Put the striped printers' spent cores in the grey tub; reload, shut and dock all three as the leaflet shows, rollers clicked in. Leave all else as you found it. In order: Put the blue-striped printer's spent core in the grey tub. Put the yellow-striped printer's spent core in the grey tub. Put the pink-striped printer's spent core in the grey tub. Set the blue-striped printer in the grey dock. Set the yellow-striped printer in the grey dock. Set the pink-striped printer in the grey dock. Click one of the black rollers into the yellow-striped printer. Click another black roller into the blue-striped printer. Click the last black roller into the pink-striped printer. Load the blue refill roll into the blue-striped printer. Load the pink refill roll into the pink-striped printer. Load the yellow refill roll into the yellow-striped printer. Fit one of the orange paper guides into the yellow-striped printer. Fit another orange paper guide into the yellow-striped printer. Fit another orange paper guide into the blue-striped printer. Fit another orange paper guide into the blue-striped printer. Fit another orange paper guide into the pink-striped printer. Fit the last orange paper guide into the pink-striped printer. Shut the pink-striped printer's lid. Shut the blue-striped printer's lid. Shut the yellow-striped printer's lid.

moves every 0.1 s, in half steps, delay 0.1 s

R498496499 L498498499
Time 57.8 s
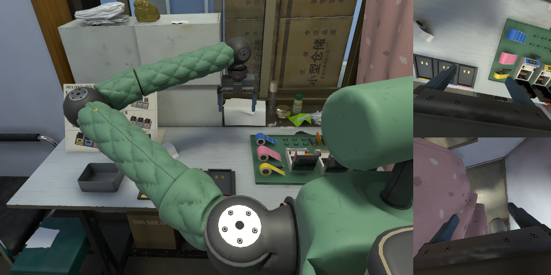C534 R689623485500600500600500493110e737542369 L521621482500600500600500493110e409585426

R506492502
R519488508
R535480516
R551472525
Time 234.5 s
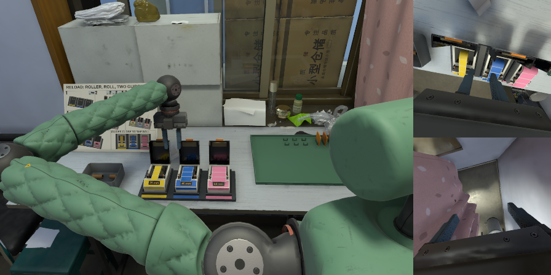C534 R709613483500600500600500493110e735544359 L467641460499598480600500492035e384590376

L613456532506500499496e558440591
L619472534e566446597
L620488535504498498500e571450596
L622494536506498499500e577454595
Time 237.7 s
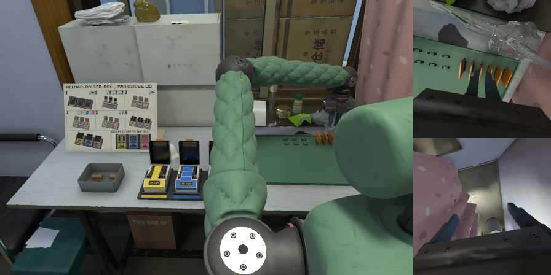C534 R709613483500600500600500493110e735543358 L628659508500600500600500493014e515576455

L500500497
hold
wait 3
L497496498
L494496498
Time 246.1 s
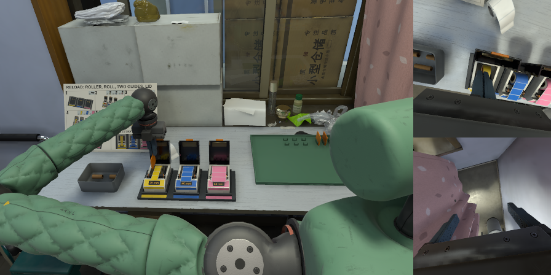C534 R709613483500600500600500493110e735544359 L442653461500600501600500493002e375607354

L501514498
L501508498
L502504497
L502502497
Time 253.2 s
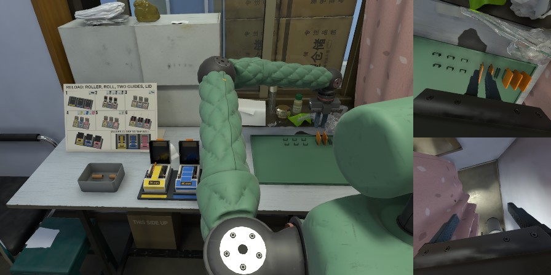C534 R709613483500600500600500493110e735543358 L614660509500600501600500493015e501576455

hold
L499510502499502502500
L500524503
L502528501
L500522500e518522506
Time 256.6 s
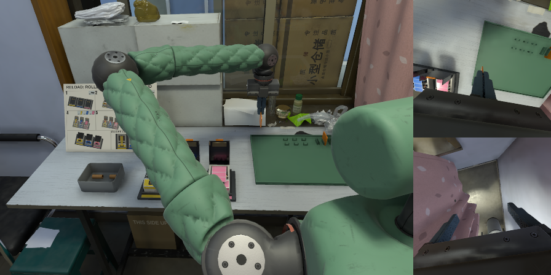C534 R709613483500600500600500493110e736544359 L542629488500600500600500492002e435561426

L381498463e413530440
L378498464e415532434
L383498465e420538433
L385498464e426540432
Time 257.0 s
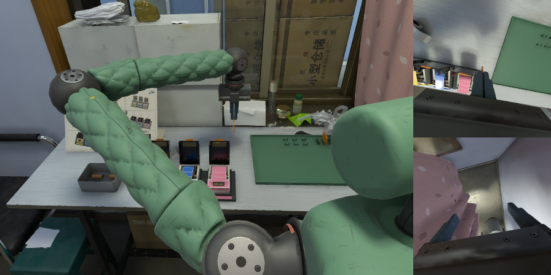C534 R709613483500600500600500493110e736544359 L516629480500600500600500492002e413567410

L381498463e428540426
L381498463e433544425
L384498463e437546423
L381500463e441552421
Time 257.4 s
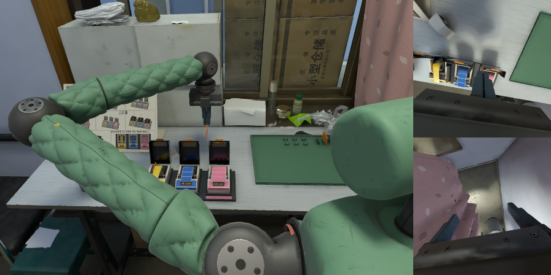C534 R709613483500600500600500493110e736544359 L490629473500600500600500492002e396576392

L383498465e447552420
L383502465e453556422
L389510466e461554427
L408530470
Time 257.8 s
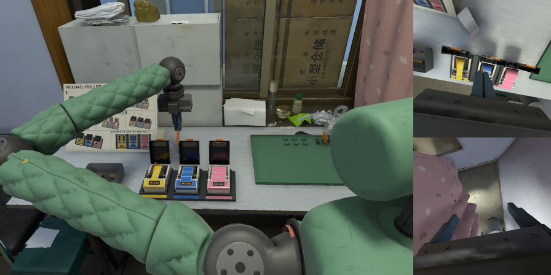C534 R709613483500600500600500493110e736544359 L464630465500600500600500492002e383589372

L429548478
L458560487
L479566492
L491558496
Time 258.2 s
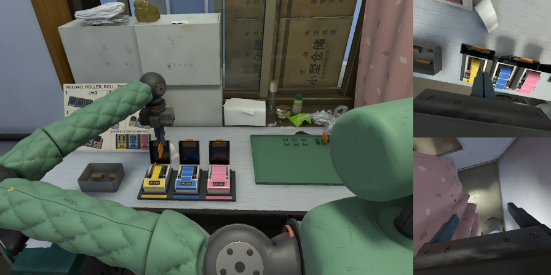C534 R709613483500600500600500493110e736544359 L451642461500600500600500493002e377600360

L498542499
L501522498
L502508497
L501502498
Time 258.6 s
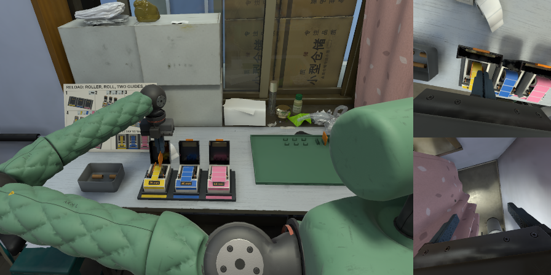C534 R709613483500600500600500493110e735544359 L450650461500600500600500493002e376604358

L501502498
hold
hold
L501498498
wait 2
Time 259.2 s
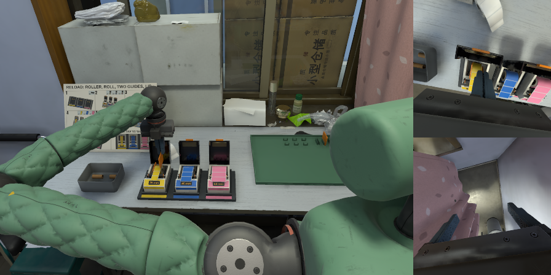C534 R709613483500600500600500493110e735544359 L450651461500600500600500493002e376604358

L500496497
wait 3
L504496498
hold
hold
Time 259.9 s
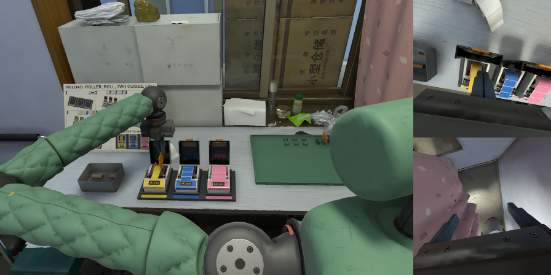C534 R709613483500600500600500493110e736544359 L450651461500600500600500493002e376604358

hold
L501504496
L502510494501500498500
L502516494
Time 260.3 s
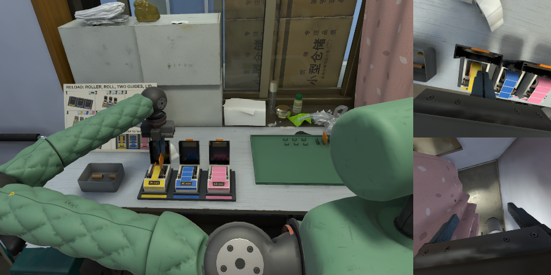C534 R709613483500600500600500493110e735544359 L450652461500600500600500493002e376604358

L501518496
L500514497
L500508500
L501504498
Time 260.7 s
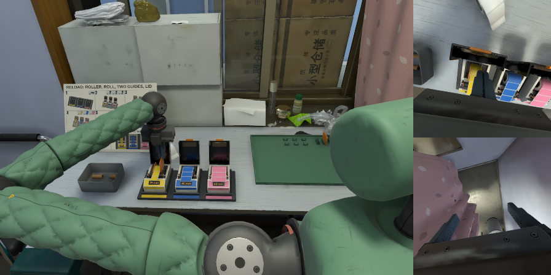C534 R709613483500600500600500493110e736544359 L450656460500600500600500493002e376605357

L501502498
L500506497
L500512497
L501518498
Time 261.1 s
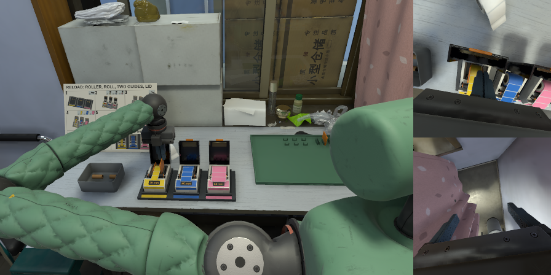C534 R709613483500600500600500493110e735544359 L450658460500600500600500493002e376606357

L501520498e505492514
L501520498
L501514498
L501508498
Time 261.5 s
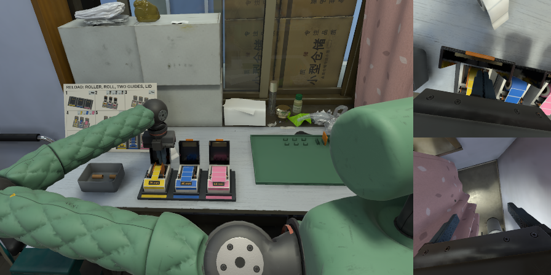C534 R709613483500600500600500493110e736544359 L450663460500600500600500493002e376606357

L501502498
hold
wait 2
L501496498500498500510
hold
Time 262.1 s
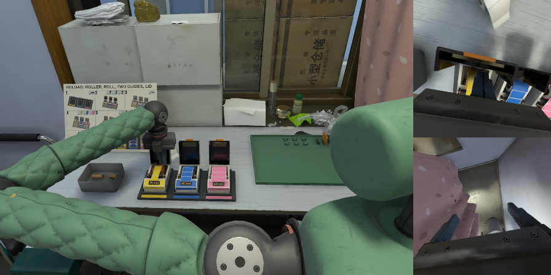C534 R709613483500600500600500493110e736544359 L450664460500600500600500493002e376606357

hold
hold
hold
hold
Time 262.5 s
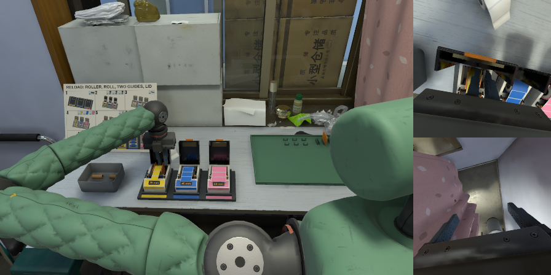C534 R709613483500600500600500493110e736544359 L450664460500600500600500493012e376606357

hold
hold
L500482497
L500466497502502501500
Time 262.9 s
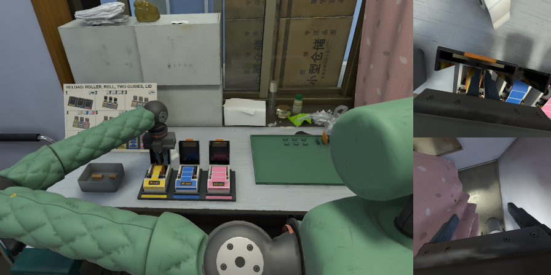C534 R709613483500600500600500493110e736544359 L450664460500600500600500493012e376606357

L500442497
L502424497499500502500
L513408502
L530408507e515454538
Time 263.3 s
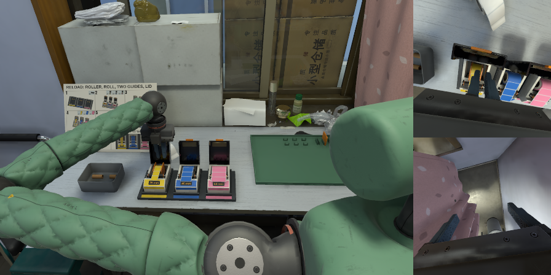C534 R709613483500600500600500493110e736544359 L450653460500600501600500493012e376605357

L565436515e526440563
L598466524e537434586
L615488532e546434600
L618496531e555438604
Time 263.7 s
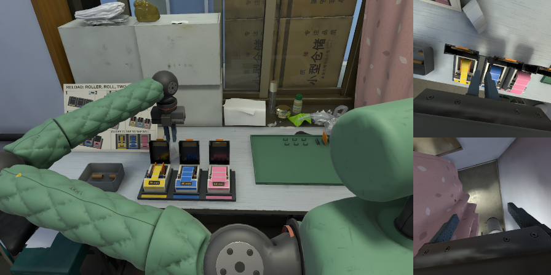C534 R709613483500600500600500493110e735544359 L467639465499600500600501493012e383590374

L620496532e561440603
L618498531e567446602
L617498530e573448600
L617498530e577456598
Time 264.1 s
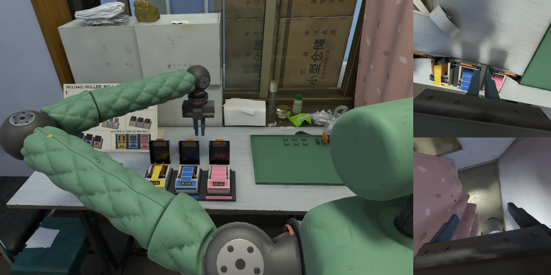C534 R709613483500600500600500493110e735544359 L490639471499600500600501493012e393580390

L620498532e585462598
L620496532e591464596
L615496532e592470588
L614498530e596478586
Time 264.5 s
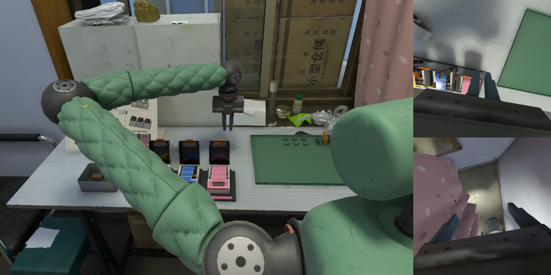C534 R709613483500600500600500493110e736544359 L519639479499600500600501493012e416569414

L617498533e602480584
L615496532e604486578
L614496530e605492573
L615498532e608494568
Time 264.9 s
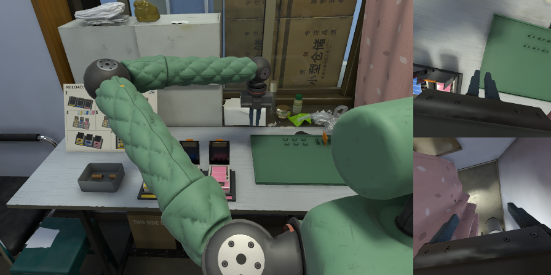C534 R709613483500600500600500493110e736544359 L542639486499600500600501493012e432565426

L615498532e612496564
L613498532e613502559
L613496532e613508555
L614500530e617512550
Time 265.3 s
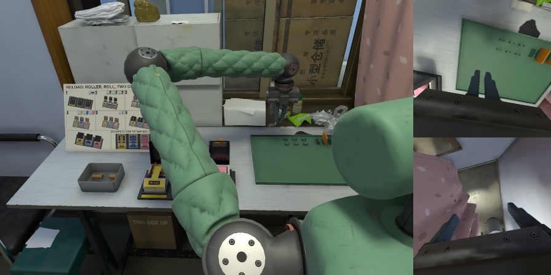C534 R709613483500600500600500493110e736544359 L568639493499600500600501493012e455562439

L607508530e613518545
L601516528501502498503e611524541
L588526524e600530535
L578532522503500500500e589534530
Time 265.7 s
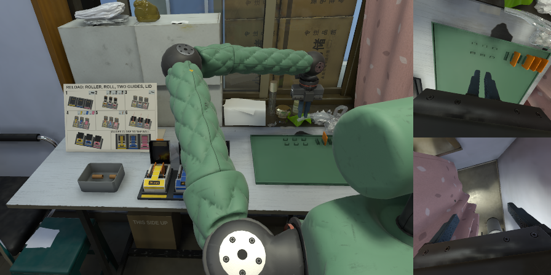C534 R709613483500600500600500493110e736544359 L593641500499600499600501492012e479564448

L572540520e588540529
L568544519e583544525
L562546517e578546522
L557544517e575546519
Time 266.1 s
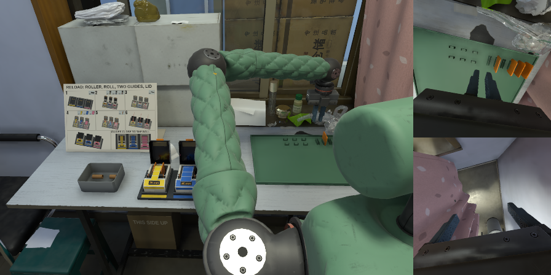C534 R709613483500600500600500493110e735543358 L611652505499600500600501492015e500572453

L543534512e561540515
L531522508e547532510
L516512505
L507504500
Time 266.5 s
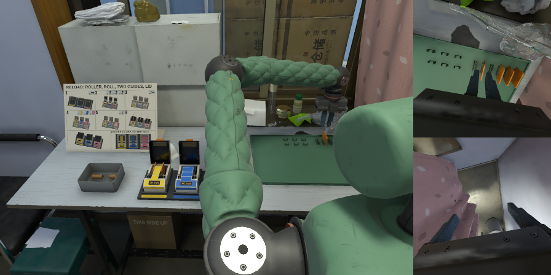C534 R709613483500600500600500493110e735544358 L620659508499600500600501492015e507576455

L503502500
L500502500
hold
L497498498
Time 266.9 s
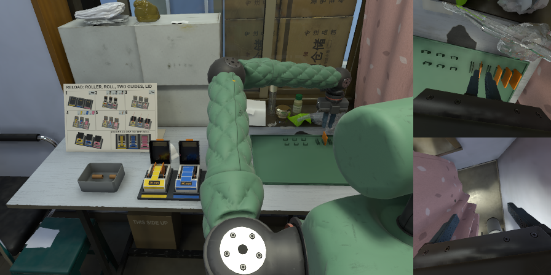C534 R709613483500600500600500493110e735543358 L622660508499600500600501492015e509577455

hold
hold
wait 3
L496496499
hold
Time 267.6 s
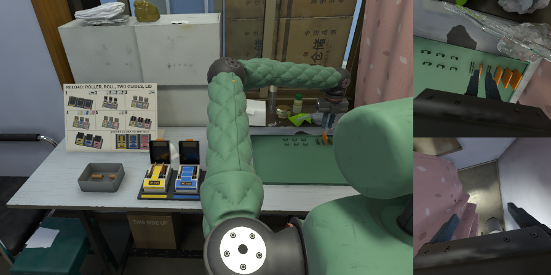C534 R709613483500600500600500493110e735544358 L621660508499600500600501492015e509577455

hold
hold
L497510500
L495524504500498497500
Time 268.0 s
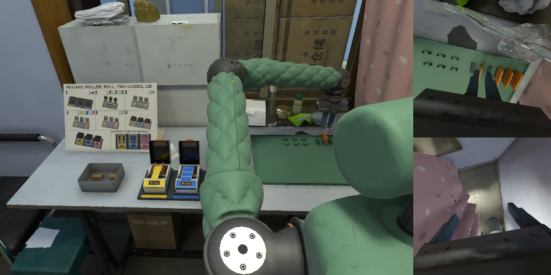C534 R709613483500600500600500493110e735544358 L621660508499600500600501492015e508577455

L495528504
L497524500
L500518497e519516504
L500510497e518514503
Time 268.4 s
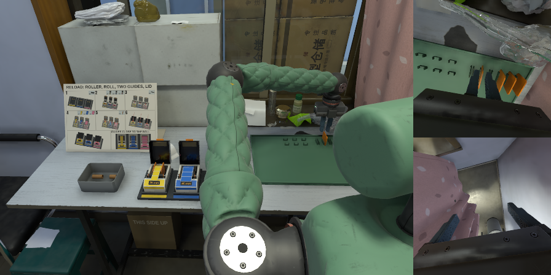C534 R709613483500600500600500493110e735543359 L621666509500600500600500493015e508581456

hold
L497500498
L496498499500500500485
hold
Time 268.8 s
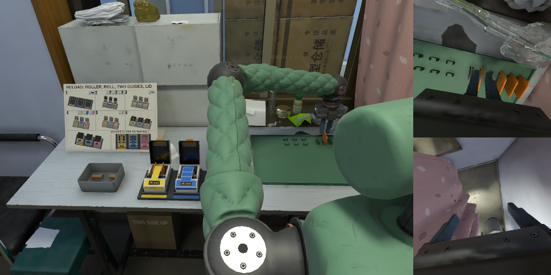C534 R709613483500600500600500493110e735544358 L621668509500600500600500493015e508581456

L498496499
hold
hold
hold
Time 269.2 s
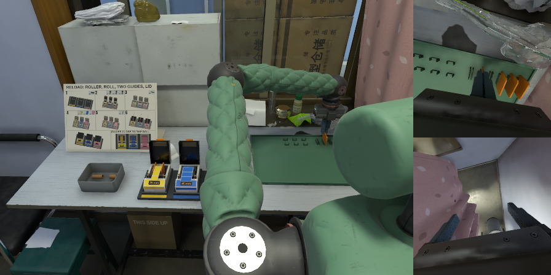C534 R709613483500600500600500493110e735544358 L621668509500600500600500493002e508581456

L498484499
L497472498
L494456495
L487446493
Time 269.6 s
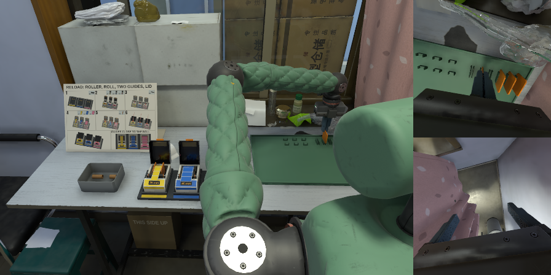C534 R709613483500600500600500493110e735544358 L620664509500600500600500493002e508580456

L467434488e479474492
L444426479e457464488
L429416476e440462484
L421412473e434462479
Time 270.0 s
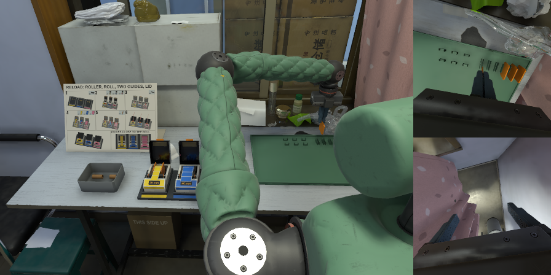C534 R709613483500600500600500493110e735543358 L612650506501600501600500493002e500572453

L413416470e426466476
L406424466e420472474
L400444465e414482472
L389462462e406490469
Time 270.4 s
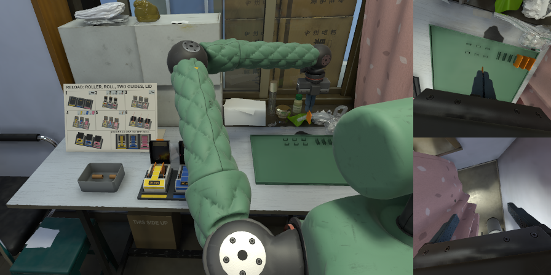C534 R709613483500600500600500493110e735544359 L590632499501600501600499493002e475560445

L383482460e402500469
L380492461e400506465
L379496459e400512460
L382498459e403516457
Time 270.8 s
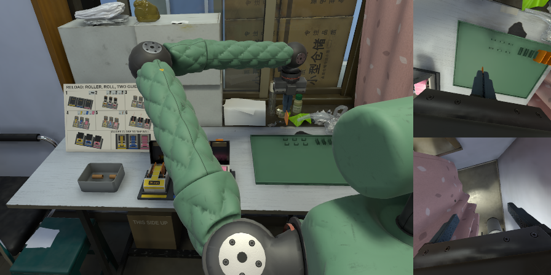C534 R709613483500600500600500493110e736544359 L564629490501600501600499493002e450559435

L382498459e404520453
L382498459e405520446
L382500459e408526443
L382500459e410530440
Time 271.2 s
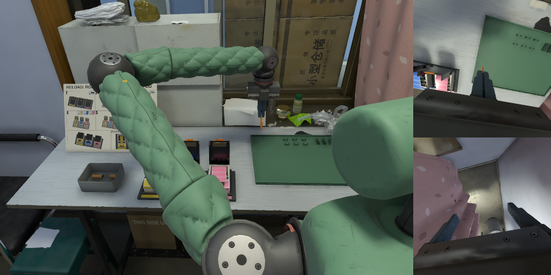C534 R709613483500600500600500493110e736544359 L542629483501600501600499493002e432561425

L380498461e412530434
L379498459e416532429
L382500459e418542429
L382498459e422544424
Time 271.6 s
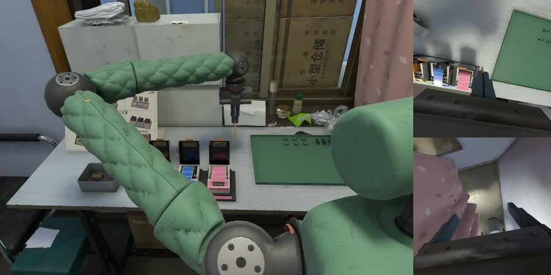C534 R709613483500600500600500493110e736544359 L516630474501600501600499493002e411568408

L380498461e427546420
L382500462e433550419
L382504459e437554417
L388510461e444556420
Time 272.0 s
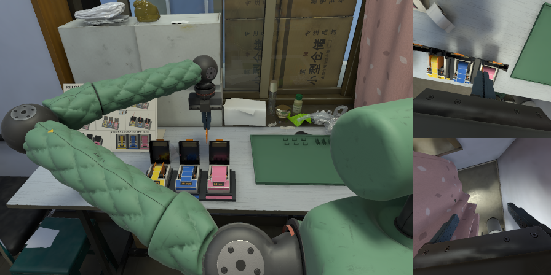C534 R709613483500600500600500493110e736544359 L490630466501600501600499493002e393578388

L403528467e454556430
L426548476
L452562485
L475566490
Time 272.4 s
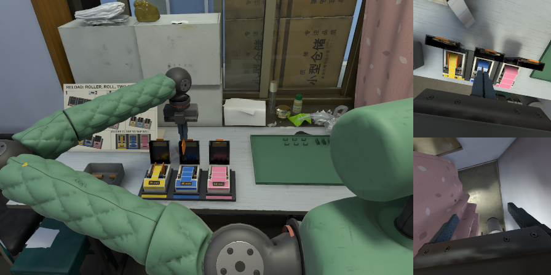C534 R709613483500600500600500493110e736544359 L471638460501600500600499493002e382591372

L492558494
L498544496
L500524497
L501510498
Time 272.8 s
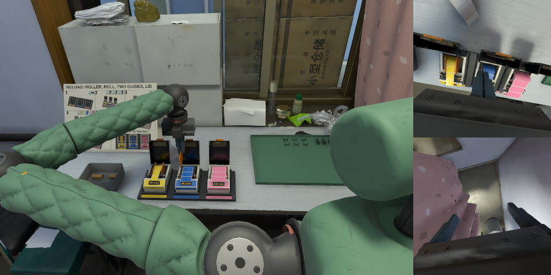C534 R709613483500600500600500493110e735544359 L469650459500600500600500493002e380597369

L501502498
L501502498
hold
L500500500
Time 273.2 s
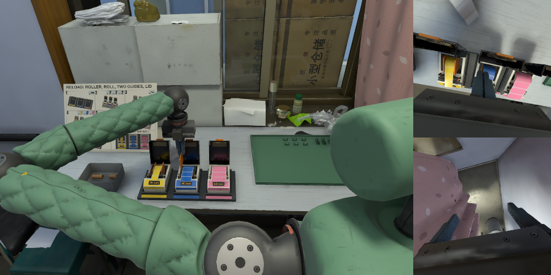C534 R709613483500600500600500493110e736544359 L469652459500600500600500493002e380598369

hold
L500498497
hold
hold
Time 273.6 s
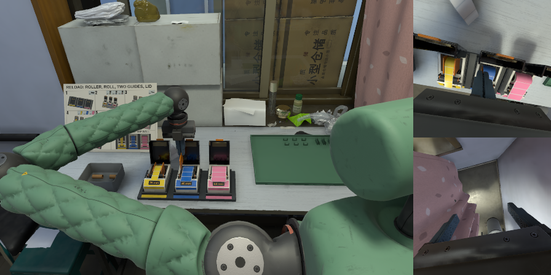C534 R709613483500600500600500493110e736544359 L469652459500600500600500493002e380598369

hold
hold
L501496498
L504498498
Le505490511
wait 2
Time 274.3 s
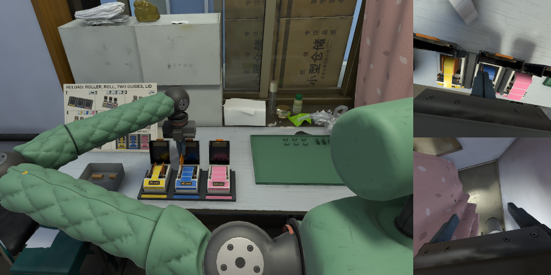C534 R709613483500600500600500493110e736544359 L469652459500600500600500493002e380597369

hold
L500498497
L498502496
L498510496
L500516497
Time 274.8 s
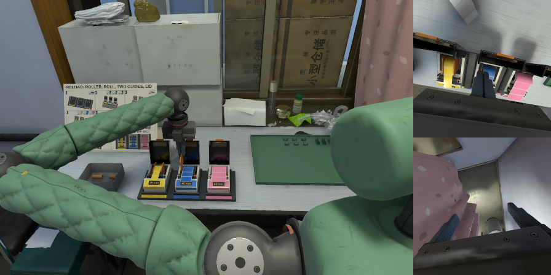C534 R709613483500600500600500493110e736544359 L469653459500600500600500493002e380597369

L502514497
L502510497
L502506497
L501504498
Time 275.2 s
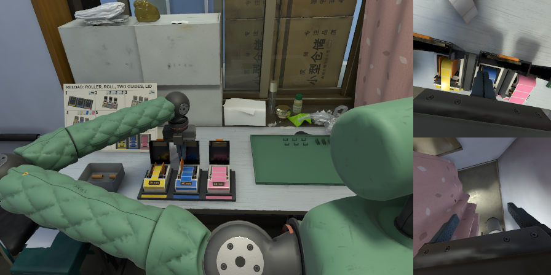C534 R709613483500600500600500493110e736544359 L469656459500600500600500493002e380598369

L501506498
L501510498
L500516497
L500522497
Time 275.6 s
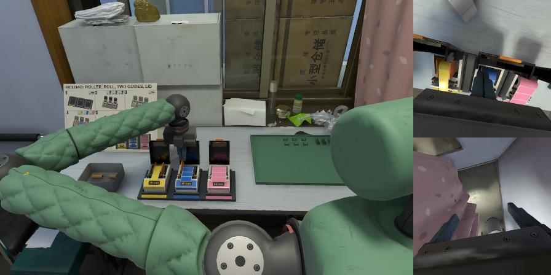C534 R709613483500600500600500493110e736544359 L469659459500600500600500493002e380599369

L501522498
L501518498
L501508498
L500502497
